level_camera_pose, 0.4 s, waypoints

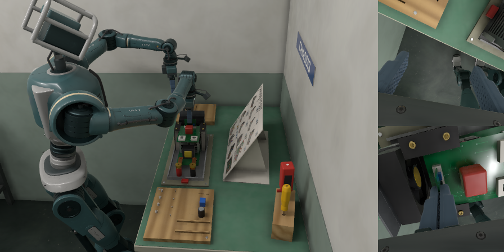R -33 851 1482, 0 100 -1, -10 -1 -99, 1. L -116 781 1698, 0 100 0, 11 0 -99, 84. Base. Camera 995, -2 51 86, 100 4 0
R492713621500600499490499401001 L471695675500600500511500401084 B500500500

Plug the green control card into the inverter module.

R492713621500600499490500401014
